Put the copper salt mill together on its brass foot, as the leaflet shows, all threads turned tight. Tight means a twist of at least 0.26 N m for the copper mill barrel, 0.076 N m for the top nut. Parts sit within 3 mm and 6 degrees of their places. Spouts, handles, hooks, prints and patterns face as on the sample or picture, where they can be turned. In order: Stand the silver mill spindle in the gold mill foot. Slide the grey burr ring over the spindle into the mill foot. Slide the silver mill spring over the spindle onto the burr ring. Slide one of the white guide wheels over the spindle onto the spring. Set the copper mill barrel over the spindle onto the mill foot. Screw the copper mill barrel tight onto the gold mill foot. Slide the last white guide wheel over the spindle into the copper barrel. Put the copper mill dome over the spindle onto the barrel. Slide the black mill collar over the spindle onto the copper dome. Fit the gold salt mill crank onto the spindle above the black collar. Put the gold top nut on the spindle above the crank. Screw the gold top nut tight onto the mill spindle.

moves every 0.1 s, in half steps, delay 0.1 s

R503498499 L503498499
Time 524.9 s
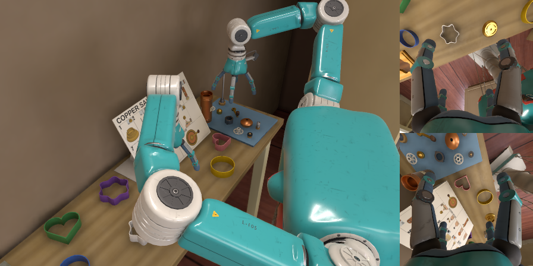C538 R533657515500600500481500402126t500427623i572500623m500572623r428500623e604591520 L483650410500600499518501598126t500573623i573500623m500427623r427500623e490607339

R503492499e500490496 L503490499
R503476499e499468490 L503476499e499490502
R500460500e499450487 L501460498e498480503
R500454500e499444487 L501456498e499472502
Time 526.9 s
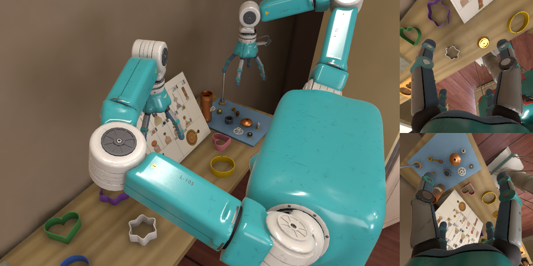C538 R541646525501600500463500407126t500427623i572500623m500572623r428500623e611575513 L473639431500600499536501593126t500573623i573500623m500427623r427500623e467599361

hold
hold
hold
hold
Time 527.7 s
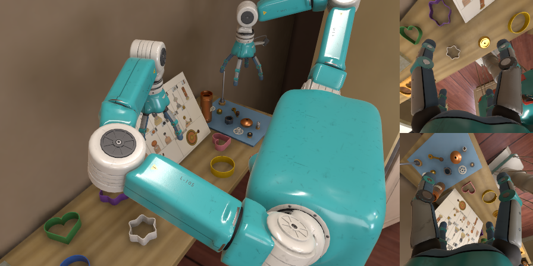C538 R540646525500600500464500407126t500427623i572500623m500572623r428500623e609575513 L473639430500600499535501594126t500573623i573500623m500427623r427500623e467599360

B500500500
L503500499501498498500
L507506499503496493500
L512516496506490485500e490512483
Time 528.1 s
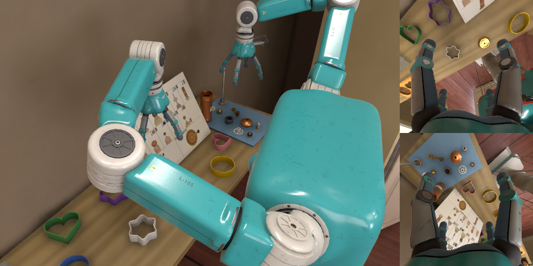C538 R539646525501600500464500407126t500427623i572500623m500572623r428500623e609575513 L473640430503600500534499594126t500573623i573500623m500427623r427500623e466600359

L520526493510484476500e486514472
L527532492512478466500e482518464
L534536490511472457500e479528457
L542536487510462450500e478532448
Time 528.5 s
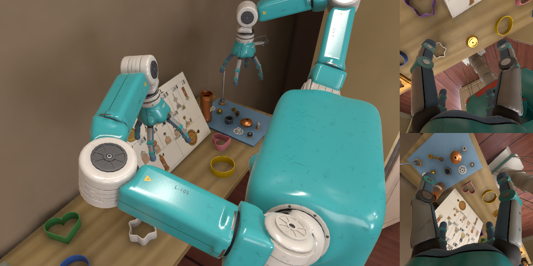C538 R540646525500600500464500407126t500427623i572500623m500572623r428500623e609575513 L479647429525596510516485598126t500573623i573500623m500427623r427500623e463605352

L547532485509454441500e478540439
L548526483506446433500e480544429
L544520484501438425500e484544424
L537514485493430417500e489546422
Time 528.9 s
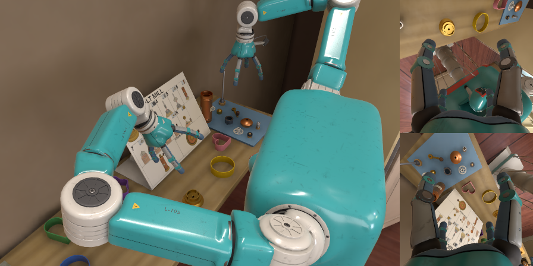C538 R540646525500600500464500407126t500427623i572500623m500572623r428500623e609575513 L490653426559574532468485594126t500573623i573500623m500427623r427500623e459613337

L523508486485422411500e495548418
L508508486477418408500e503546415
L489514485472414406500e508542408
L472526480466412404500e515540411
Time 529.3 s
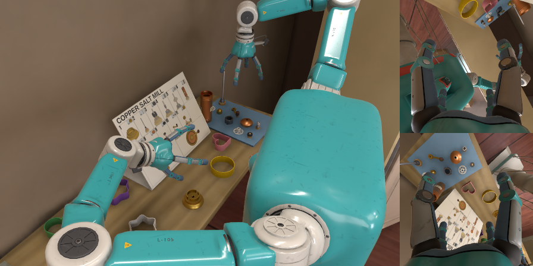C538 R540646525500600500464500407126t500427623i572500623m500572623r428500623e609575513 L493655424569540561428528563126t500573623i573500623m500427623r427500623e458621323

L458542472462414404500e522540412
L451554462457416406500e526528416
L454572450453418409500
L461584438453424415500
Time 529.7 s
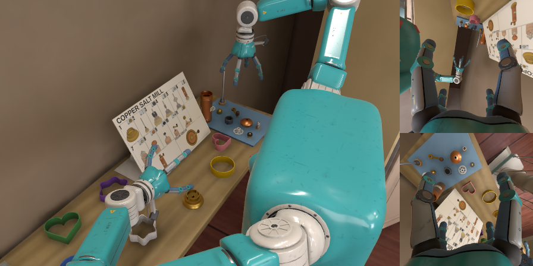C538 R540646525501600500464500407126t500427623i572500623m500572623r428500623e609575513 L481667416535524591458590492126t500573623i573500623m500427623r427500623e465629300

L471590429454430422500
L483588426458436430500
L497582425461444438500
L506572429465454449500
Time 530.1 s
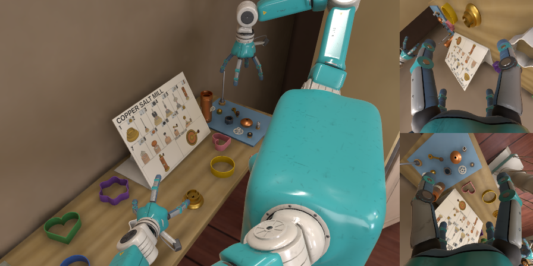C538 R540646525501600500464500407126t500427623i572500623m500572623r428500623e609575513 L477687400507543590522587456126t500573623i573500623m500427623r427500623e472632287

L510558439469464459500
L513540453476474470500
L510524470484484480500
L506510485493492491500
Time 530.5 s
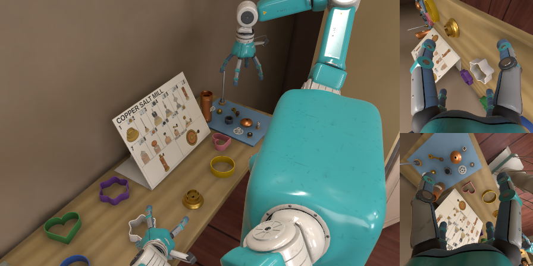C538 R540646525500600500464500407126t500427623i572500623m500572623r428500623e609575513 L479698390501558582551570450126t500573623i573500623m500427623r427500623e475631283

L502502494
hold
hold
hold
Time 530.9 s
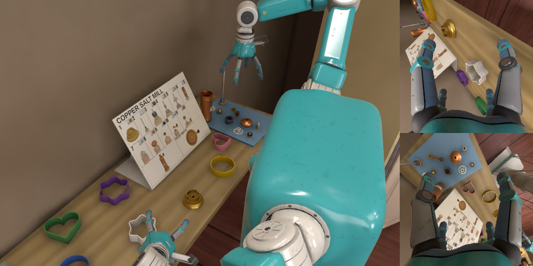C538 R540646525500600500464500407126t500427623i572500623m500572623r428500623e609575513 L479698389501559581553569450126t500573623i573500623m500427623r427500623e475631282

hold
L500494500
hold
L502496501
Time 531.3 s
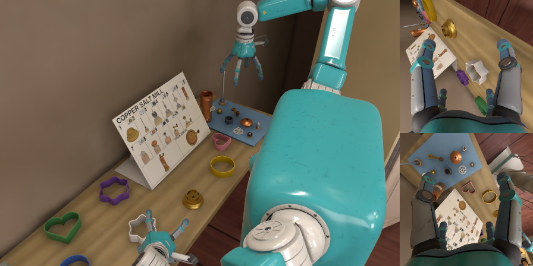C538 R540646525500600500464500407126t500427623i572500623m500572623r428500623e609575513 L479698389501558581553569450126t500573623i573500623m500427623r427500623e475631283

hold
hold
E502501
E516506
E538515
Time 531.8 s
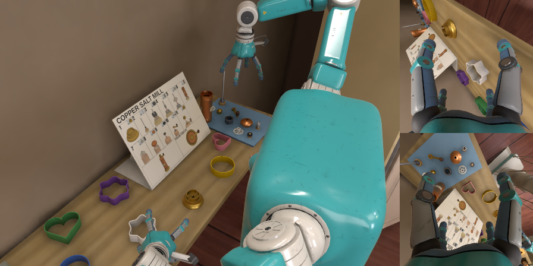C538 R540646525500600500464500407126t500427623i572500623m500572623r428500623e609575513 L479698389501558581553569450126t500573623i573500623m500427623r427500623e475631283

E555521
E552520
hold
hold
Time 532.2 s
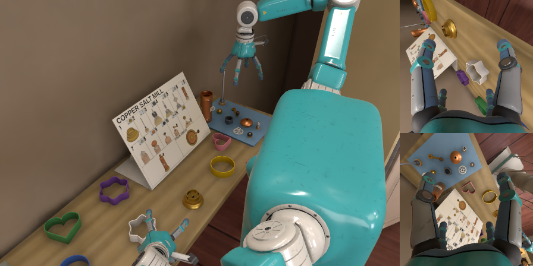C538 R540646525500600500464500407126t500427623i572500623m500572623r428500623e609575513 L479698389501558581553569450126t500573623i573500623m500427623r427500623e475631283

hold
hold
hold
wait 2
R497502518t500507500i493500500m500493500r507500500e500518517 L500498497
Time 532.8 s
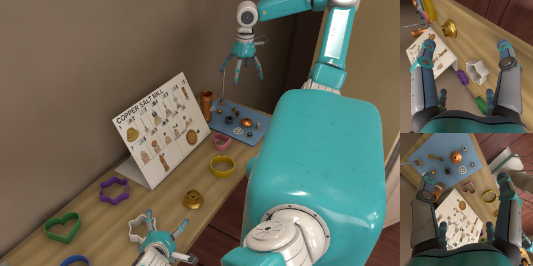C538 R540646525500600500464500407126t500427623i572500623m500572623r428500623e609575513 L479698389501558581553569450126t500573623i573500623m500427623r427500623e475631283

R493506540500502500500t500512500i488500500m500488500r512500500e497536535 L500500497
R489510569500506500500t500511500i489500500m500489500r511500500e488540541
R484510593500510500500t500509499i490500499m500490499r510500499 L500498500502500501500
R481508603500512500500t500506500i490500500m500490500r510500500 L500498500
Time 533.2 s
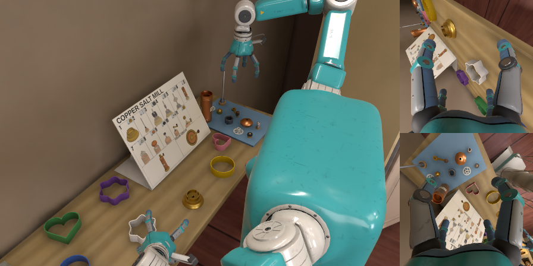C538 R538648536500600500462500408108t500439623i560500624m500560624r440500624e606583521 L479698389501558581553569450126t500573623i573500623m500427623r427500623e476631282

R481506607500512500500t500505500i489500500m500489500r511500500
R481506610502514501500t500505500i488500500m500488500r512500500
R481508610502514501500t500506500i489500500m500489500r511500500
R480512605502514501500t500508500i489500500m500489500r511500500
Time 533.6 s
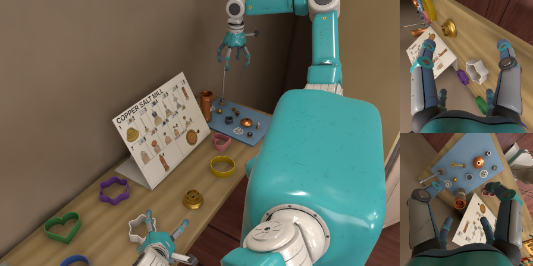C538 R533650559500600500453500412088t500446623i547500623m500547623r453500623e593584524 L479698389501558582552569450126t500573623i573500623m500427623r427500623e476631282

R482518599502512501500t500508500i488500500m500488500r512500500
R484530590502512501500t500509500i488500500m500488500r512500500
R489548576500510500500t500508500i488500500m500488500r512500500
R492554554500508500500t500512500i494500500m500494500r506500500
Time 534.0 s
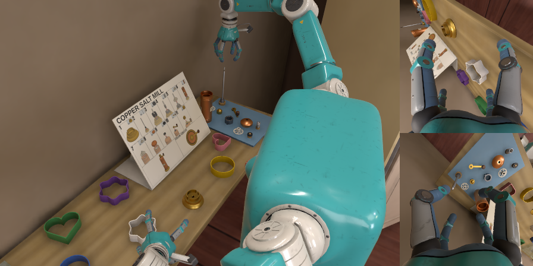C538 R530654578500600500446500416067t500455623i536500624m500536624r464500624e579589526 L479698389501558582552569450126t500573623i573500623m500427623r427500623e476631282

R497546530t500512500i494500500m500494500r506500500
R502530511t500512500
R503514502502502501500t500507498i486500496m500486496r514500496
R503504500t500503500i499500500m500499500r501500500
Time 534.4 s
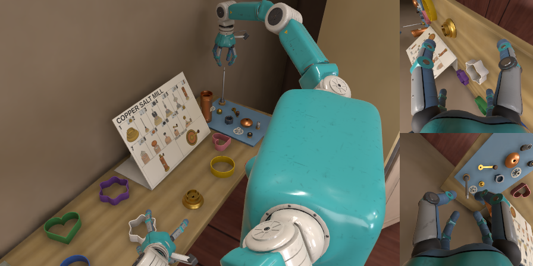C538 R529665585500600499443500418043t500471623i527500623m500527623r473500623e570598528 L479698389501558582552569450126t500573623i573500623m500427623r427500623e476631282

R503500500t500502500i502500500
Rm500505501r495500501
Rt500501500
hold
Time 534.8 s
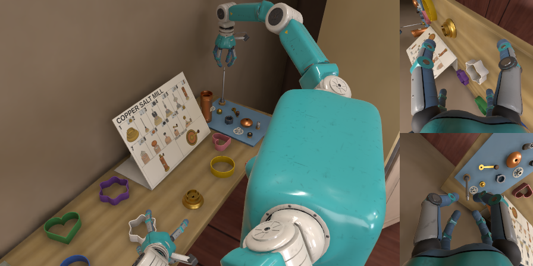C538 R529665585500600500442500418039t500473623i526500623m500526623r474500623e571598528 L479698389501558582552569450126t500573623i573500623m500427623r427500623e476631282

hold
hold
R503496500
hold
